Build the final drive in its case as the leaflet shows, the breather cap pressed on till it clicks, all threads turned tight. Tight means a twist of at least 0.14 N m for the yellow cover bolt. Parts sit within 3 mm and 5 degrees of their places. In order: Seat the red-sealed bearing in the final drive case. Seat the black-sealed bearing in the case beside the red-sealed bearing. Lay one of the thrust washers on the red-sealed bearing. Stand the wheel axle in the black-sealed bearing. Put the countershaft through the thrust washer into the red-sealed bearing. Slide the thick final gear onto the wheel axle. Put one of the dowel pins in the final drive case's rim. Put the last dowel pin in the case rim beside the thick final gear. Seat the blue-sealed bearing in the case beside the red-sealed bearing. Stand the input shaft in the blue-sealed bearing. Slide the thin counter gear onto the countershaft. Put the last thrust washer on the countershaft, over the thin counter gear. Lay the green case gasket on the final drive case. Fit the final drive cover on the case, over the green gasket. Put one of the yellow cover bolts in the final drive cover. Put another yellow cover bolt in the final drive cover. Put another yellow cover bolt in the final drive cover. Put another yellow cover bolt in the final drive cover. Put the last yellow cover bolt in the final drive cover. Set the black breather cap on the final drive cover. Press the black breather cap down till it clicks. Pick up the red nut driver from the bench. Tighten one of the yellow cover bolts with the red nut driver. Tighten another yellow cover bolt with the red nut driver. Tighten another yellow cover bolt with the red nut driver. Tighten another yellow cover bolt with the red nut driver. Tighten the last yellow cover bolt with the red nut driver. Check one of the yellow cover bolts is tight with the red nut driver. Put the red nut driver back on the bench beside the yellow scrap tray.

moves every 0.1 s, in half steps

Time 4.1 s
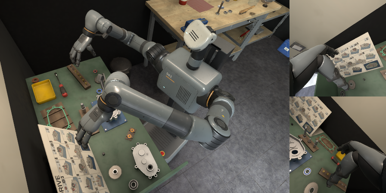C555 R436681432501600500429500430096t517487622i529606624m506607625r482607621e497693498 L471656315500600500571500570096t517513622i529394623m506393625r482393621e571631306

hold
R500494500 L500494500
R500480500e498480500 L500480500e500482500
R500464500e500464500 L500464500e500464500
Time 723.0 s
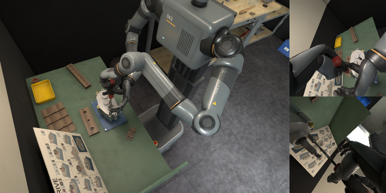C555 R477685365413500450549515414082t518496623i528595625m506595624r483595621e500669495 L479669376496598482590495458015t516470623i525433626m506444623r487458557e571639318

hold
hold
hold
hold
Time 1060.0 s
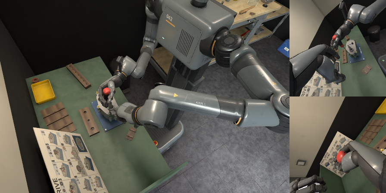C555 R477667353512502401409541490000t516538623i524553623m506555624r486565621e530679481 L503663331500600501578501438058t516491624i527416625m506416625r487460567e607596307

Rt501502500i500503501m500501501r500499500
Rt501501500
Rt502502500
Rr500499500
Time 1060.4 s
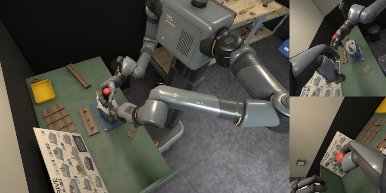C555 R477667353512501401409541490004t516535624i524556624m506556624r486567621e530679481 L503663331500600501579501438058t516491624i527416625m506416625r487460567e607596307

hold
Rt501503499m500501500
Ri500501500r500498499
hold
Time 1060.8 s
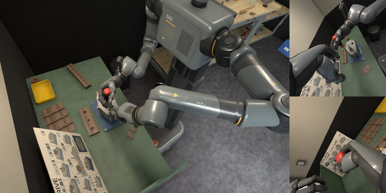C555 R477667353512501401410542490004t516536623i524556624m506557624r486567621e530679481 L503663331500600501579501438058t516491624i527416625m506416625r487460567e607596307

hold
Rt501505499i500499500m500499500r500499500
Rt502507498i500497499
Rt502507498m500498499r500499500
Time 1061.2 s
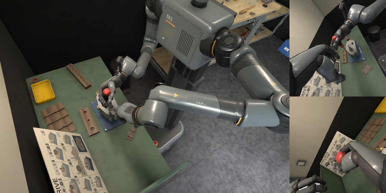C555 R477667353512501401410542490000t516539623i524555624m506556624r486568621e530679481 L503663331500600501579501438058t516491624i527416625m506416625r487460567e607596307

hold
Rt501503500r500499500
hold
hold
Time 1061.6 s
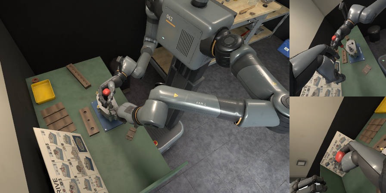C555 R477667353512501401410542489000t516540623i524554623m506555624r485569621e530679481 L503663331500600501578501438058t516491624i527416625m506416625r487460567e607596307

Rm500501500
Rt501501500i500501501r500499500
Rt501500500i500502501m500501501
Rt500499500
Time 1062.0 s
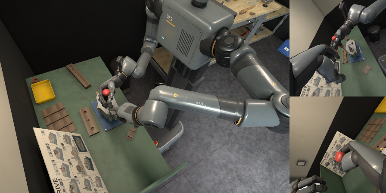C555 R477668353512501401410542490000t517540623i524555624m506556624r485569621e530679481 L503663331500600501578501438058t516491624i527416625m506416625r487460567e607596307

Rt500499500
Rt500499500i500501500
Rm500501500
R500498500
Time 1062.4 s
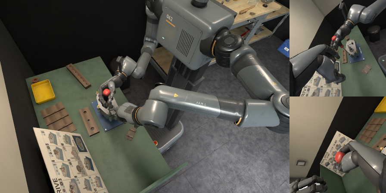C555 R477668353512501401410542490002t516538623i524556624m506556624r486568621e530679481 L503663331500600501578501438058t516491624i527416625m506416625r487460567e607596307

R500496500
R502494500
hold
R500498500
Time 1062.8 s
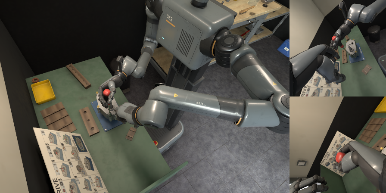C555 R477667353512501401410542490003t516538623i524556624m506557625r485569621e530679481 L503663331500600501578501438058t516491624i527416625m506416625r487460567e607596307

Rt501501500e492500503
Rm500499500
hold
hold
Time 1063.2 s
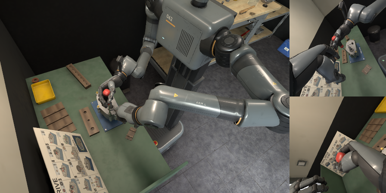C555 R477667353512501401410542490002t517538623i524556624m506556625r485569621e529679481 L503663331500600501578501438058t516491624i527416625m506416625r487460567e607596307

hold
hold
Rm500501500
hold
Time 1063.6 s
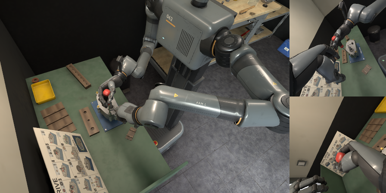C555 R477667353512501401410542490002t517538623i524556624m506556624r485569621e529679481 L503663331500600501578501438058t516491624i527416625m506416625r487460567e607596307

hold
Rt500499500
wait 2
Rt500501500r500499500
Rt500502500m500499500
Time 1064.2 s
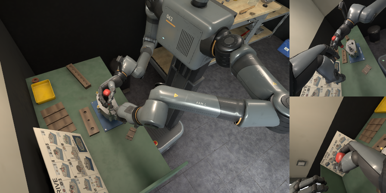C555 R477667353512501401410543490003t517537623i524556624m506557625r486568621e529679481 L503663331500600501578501438058t516491624i527416625m506416625r487460567e607596307

Rt500503500i500499500
Rt500502499
R502500500500498500500
R502500500500490500500t501500500
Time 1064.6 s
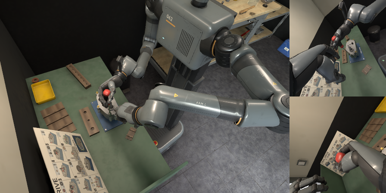C555 R477667353512501401410542489000t517539623i524555624m506556625r486568621e529679482 L503663331500600501578501438058t516491624i527416625m506416625r487460567e607596307

R504500500500480500500i500501500
R506500500500470500500m500501500
R508500503500464500500
R508500505500458498500t500499500
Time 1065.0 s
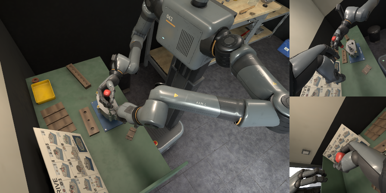C555 R480667353536500407415542468002t517538623i524556624m506557624r486568621e511675489 L503663331500600501578501438058t516491624i527416625m506416625r487460567e607596307

R510500505500456498500
R510500505500458500500
R510498505500460500500
R506498506502464500500t500502500
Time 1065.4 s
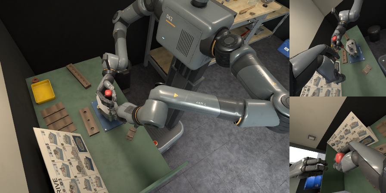C555 R483666355562499422429542443003t517537623i524556624m506557625r486568621e482657495 L503663331500600501579501438058t516491624i527416625m506416625r487460567e607596307

R502500506502472500500m500499500r500499500
R498500504502484500500
hold
R502500502
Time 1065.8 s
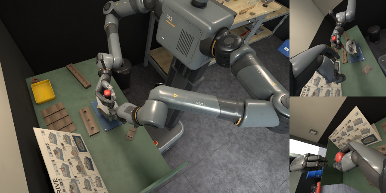C555 R483667356570500428435543437002t517538624i524556624m506556625r486567621e470644494 L503663331500600501579501438058t516491624i527416625m506416625r487460567e607596307

hold
Rm500501500
Rt500499500
hold
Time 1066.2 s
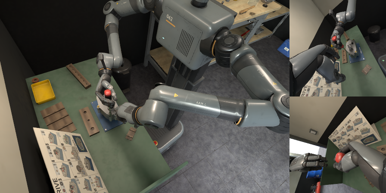C555 R483667356570500428435543437002t517538624i524556624m506557625r486567621e470644494 L503663331500600501578501438058t516491624i527416625m506416625r487460567e607596307

hold
Rr500499500
hold
hold
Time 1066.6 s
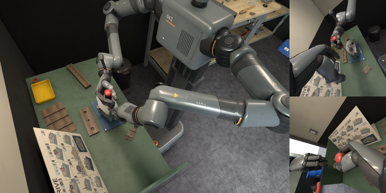C555 R483667356570500428435543437003t516537624i524556624m506557625r486566621e470644494 L503663331500600501578501438058t516491624i527416625m506416625r487460567e607596307

hold
hold
Rr500499500
hold
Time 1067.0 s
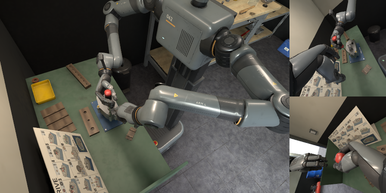C555 R483667356570500428435543437003t516537624i524556624m506557625r486566621e470644494 L503663331500600501578501438058t516491624i527416625m506416625r487460567e607596307

hold
hold
hold
hold
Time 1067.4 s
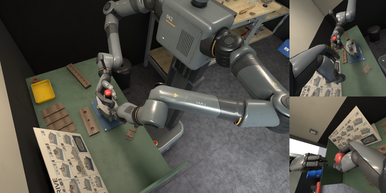C555 R483667356570500429435543437003t516537624i524556624m506557625r486566621e470644494 L503663331500600501578501438058t516491624i527416625m506416625r487460567e607596307

Rt500499500i500501500m500501500
Rt500496500i500505500m500504500
Rt500492500i501509500m500508500r500501500
Rt500492500i501509500m500508500
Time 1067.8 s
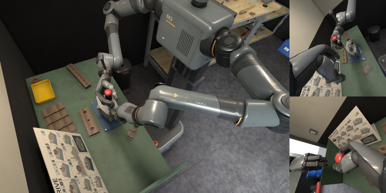C555 R483667356570500428435543437011t516533624i525560624m506561624r486566621e470644494 L503663331500600501578501438058t516491624i527416625m506416625r487460567e607596307

hold
hold
hold
hold
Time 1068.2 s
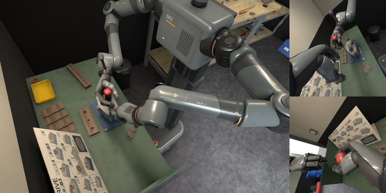C555 R483667356570500428435543437022t516528624i525566624m506566625r486567621e470644494 L503663331500600501578501438058t516491624i527416625m506416625r487460567e607596307

R504500502494490504500
R506502506487474511500
R503504508489464511500e435406457
R501502508494458506500e438402439
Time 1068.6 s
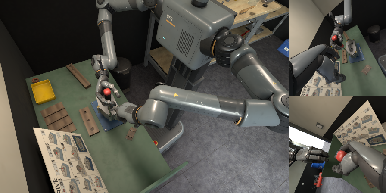C555 R485667357583500444447534422022t516528624i525566624m506566625r486567621e462632489 L503663331500600500579501438058t516491624i527416625m506416625r487460567e607596307

R503500510498452502500
R501498514500444500500
R503500514502440500500
R503500514502442502500
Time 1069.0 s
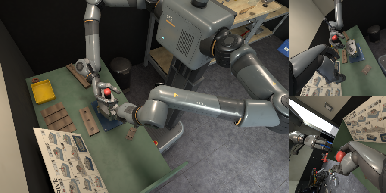C555 R486667361598500481482534407022t516528624i525566624m506566625r486567621e453617472 L503663331500600500579501438058t516491624i527416625m506416625r487460567e607596307

R501500514502446502500
R499500512502454500500
R501500508502466500500
R502500504500482502500
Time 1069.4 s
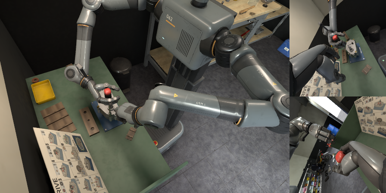C555 R486667365600500509508535407022t516528624i525566624m506566625r486567621e452614458 L503663331500600501579501438058t516491624i527416625m506416625r487460567e607596307

hold
R502500502500498500500
hold
hold
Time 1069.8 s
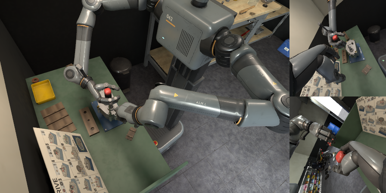C555 R486667365599500512511534407022t516528624i525566624m506566625r486567621e452614456 L503663331500600501578501438058t516491624i527416625m506416625r487460567e607596307

hold
R500500498
R500502498
hold
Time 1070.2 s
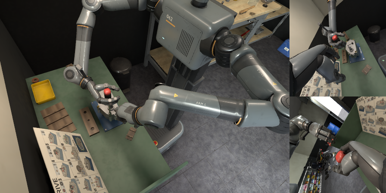C555 R486667365599500512511534407022t516528624i525566624m506566625r486567621e452615456 L503663331500600501578501438058t516491624i527416625m506416625r487460567e607596307

hold
R502500500504504500500
R502500498506508500500t501504500i500499500m500497500r500496500
R500498500504506500500t501506500i500497500m500495500r501494500
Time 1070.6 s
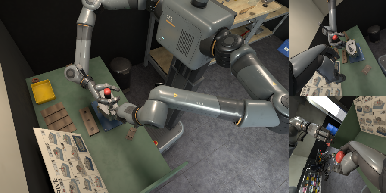C555 R486667364600500508508537407020t517529624i525566624m506565625r486565621e452614457 L503663331500600501578501438058t516491624i527416625m506416625r487460567e607596307

R500498500502502500500m500495500
Rt500505500i500496500m500495500r501494500
Rt500505500i500496500m500495500r501494499
Rt500505500m500495500r501493499
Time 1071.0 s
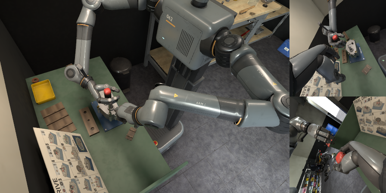C555 R486667364600500508507537407011t516533624i525561624m506558625r486560621e452614458 L503663330500600501579501438058t516491624i527416625m506416625r487460567e607596307

Rt501506499i500496500m500495500r501493499
Rt501508499i500496500m500495500
Ri500496500m500495500r501494499
Ri500496500r501493499
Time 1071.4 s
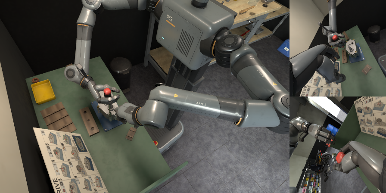C555 R486667364600501509508535407005t515533625i524557624m506552625r486558622e452614457 L503663330500600501579501438058t516491624i527416625m506416625r487460567e607596307

Rt502509499i500496500
Ri500496500
Rt501503499r500499499
Rt501506498i500499499m500498499r500498499
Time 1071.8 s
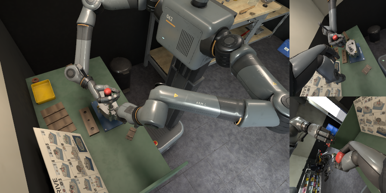C555 R486667364600500508508536407000t516538624i524553624m506551625r487555621e452614458 L503663331500600501579501438058t516491624i527416625m506416625r487460567e607596307

Rt502511496i500497498m500497498
Rt503516495i500495498m500496498r500497499
R500500500502504500500r500498499
R500500498502514500500
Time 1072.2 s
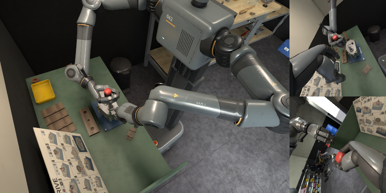C555 R486667364600500506506536407000t516542623i524552624m506550624r487555621e452614458 L503663330500600501578501438058t516491624i527416625m506416625r487460567e607596307

R500500496502528500500r500498499
R500500494502540500500
R499500492502550498500r500498499
R497500490502556498500r500498499
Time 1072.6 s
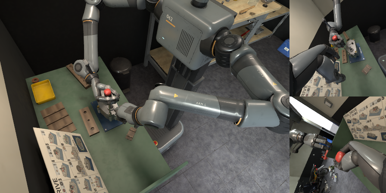C555 R486667360597500475477536409000t516542623i524552624m506550624r486558621e452615470 L503663331500600501578501438058t516491624i527416625m506416625r487460567e607596307

R497500490504560498500
R497500492504554498500r500498499
R498500494504546498500
R498502494504542498500r500498499
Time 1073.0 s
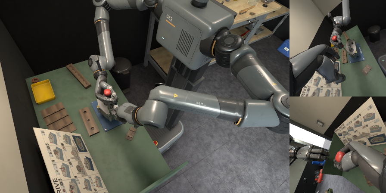C555 R484667357582500442446536424000t516542623i524552624m506550624r486560621e459628486 L503663331500600501578501438058t516491624i527416625m506416625r487460567e607596307

R498502494504542498500
R496500496502542496500r500498499
R492500497502544496500e630638526
R490502495502550496500r500498499e652632501
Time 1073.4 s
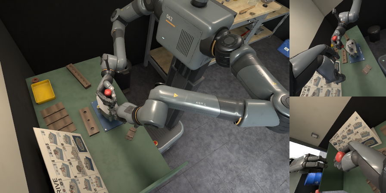C555 R483667355561500421426536444000t516542623i524552624m506550624r486561621e480655496 L503663331500600501579501438058t516491624i527416625m506416625r487460567e607596307

R486502493502558496500r500498500
R486502495502560496500r500499500
R486502497500558496500
R488502499500554496500t502511496r500498499e678540425
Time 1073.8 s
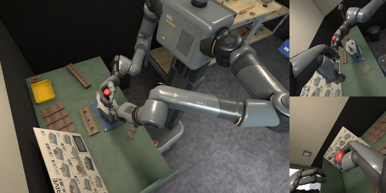C555 R479667353524500403410536478000t516542623i524552624m506550624r486562621e520677487 L503663331500600501578501438058t516491624i527416625m506416625r487460567e607596307

R488502499500546496500e637514432
R492502499500532496500t501506498i500498499m500498499r500499500e594502447
R496502500500516496500t500501500i500499500m500499500r500500501e548498472
Rt500499500i500501500m500501500r500501501
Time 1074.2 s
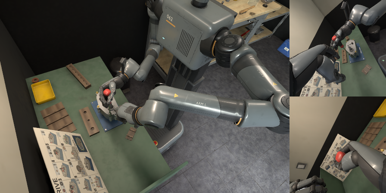C555 R477667353506500400407537495000t516541623i524552624m506550624r486563621e540678477 L503663331500600501578501438058t516491624i527416625m506416625r487460567e607596307

Rt500499500i500502500m500502500r500502500
Rt500499500i500503500m500503500r500502499
R500500500t500498500i500503500m500503500r500503499
Rt500491500i501508500m500510500r499507500
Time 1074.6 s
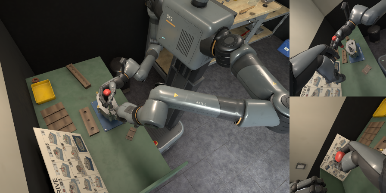C555 R477667353505501400407538495000t516538623i524555624m506553624r486566621e540678477 L503663331500600501578501438058t516491624i527416625m506416625r487460567e607596307

Rt501484500i501512501m500514500r499509500
Rt501488500r499509500
Rt501494500r500504500
Rr500499500
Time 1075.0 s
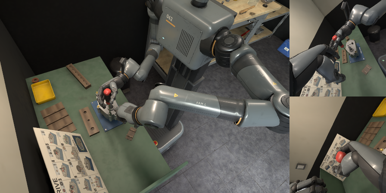C555 R477667353505500400408538495024t517526623i525567625m506567624r485575621e540678477 L503663331500600501579501438058t516491624i527416625m506416625r487460567e607596307

Ri500501500m500501500r500496500
R502500500500492500500r500495500e467502518
R506500500500476500500r500496500e408500549
R508500503500460500500r500496500
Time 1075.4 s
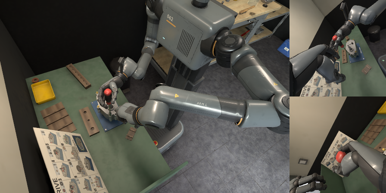C555 R479667353517500401409538484025t517526623i525567625m506567624r485570621e531679481 L503663330499600501579501438058t516491624i527416625m506416625r487460567e607596307

R510500507500448500500
R512500507500440500500
R516500507500432500500e283382552
R513500509502434500500e296350525
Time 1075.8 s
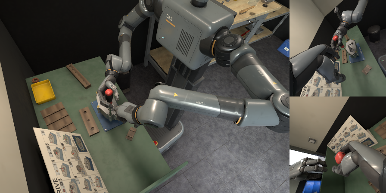C555 R483667355559499419425538445025t517526623i525567625m506567624r486568621e491664495 L503663331500600500578501438058t516491624i527416625m506416625r487460567e607596307

R503498510502448500500
R501498510502460502500
R501500508502466502500
R501500508500466500500
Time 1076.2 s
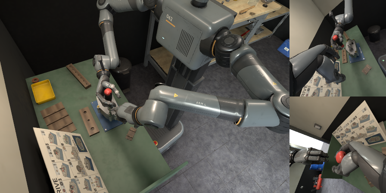C555 R485667357580500440445537426025t517526623i525567625m506567624r486568621e463634490 L503663331500600501579501438058t516491624i527416625m506416625r487460567e607596307

R499498510500462500500
R499498512500456502500
R501500510502450502500
R503502512502446500500
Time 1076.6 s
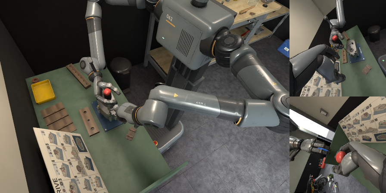C555 R486667360595500469471537412025t517526623i525567625m506567624r486568621e453614475 L503663331500600500578501438058t516491624i527416625m506416625r487460567e607596307

R505500514502442500500
R505500514500444502500
R503500512500452502500i500498500m500499500r500499500
R501502508502470500500t500504500i499494500m500496500r500496500
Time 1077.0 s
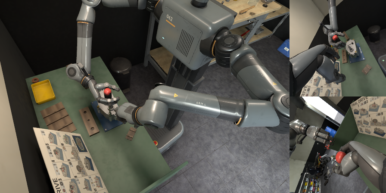C555 R486667364600500505505537407024t517526623i525566625m506567624r486567621e452610458 L503663331500600501578501438058t516491624i527416625m506416625r487460567e607596307

Rr500496500
R502500502500496500500t500504500i499494499m500496500r500496500
R502498502t500503500i499494499m500496500r500495500
Rt500503500i499495500m500496500
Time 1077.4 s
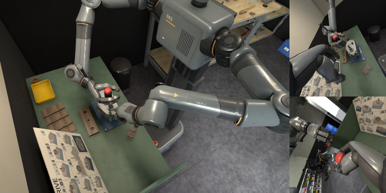C555 R486667364600500508508538408013t517531623i525559624m506562624r486562621e452610455 L503663331500600501578501438058t516491624i527416625m506416625r487460567e607596307

Rt500503500m500496500r500495500
Rt500499500i500496500m500496500r500501500
Ri499495500m500496500
Ri500495500m500495500
